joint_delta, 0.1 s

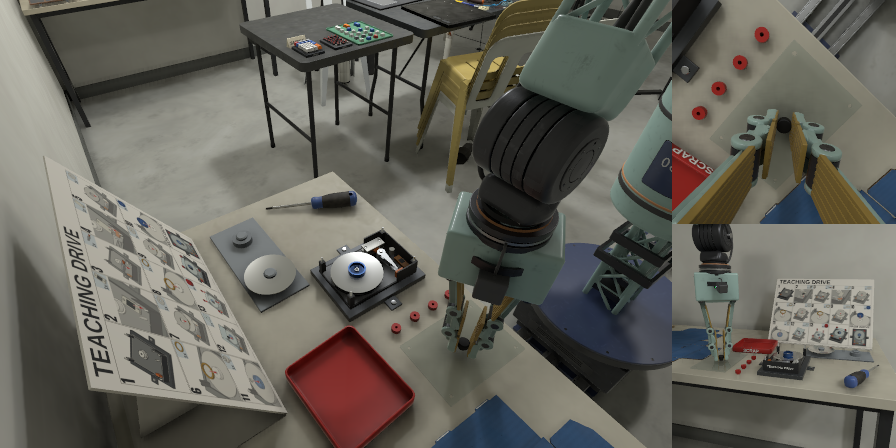R joints -2 51 97 0 32 -32, 850 26 819, -1 0 -100, -56 83 0, 16. Torso joints 130. Base. Camera 1180 197 1360, -39 -62 -68, -84 55 -3

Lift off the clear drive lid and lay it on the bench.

R502504502505491495484 B500500500
